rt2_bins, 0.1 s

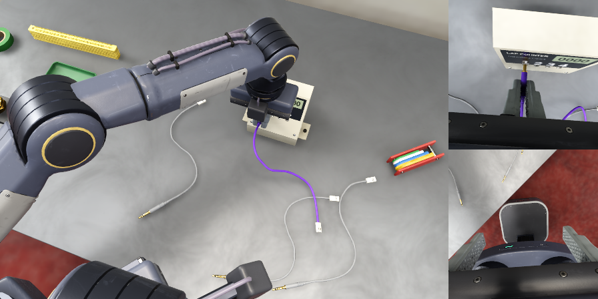R 376 -19 320, 0 0 -100, 0 -100 0, 110. L 671 250 85, 0 0 -100, 62 -78 -1, 7. Camera 437 -50 787, 18 37 -91, 86 -51 -4

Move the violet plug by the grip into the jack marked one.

0 128 128 128 128 128 128 0 130 130 127 128 128 128 255
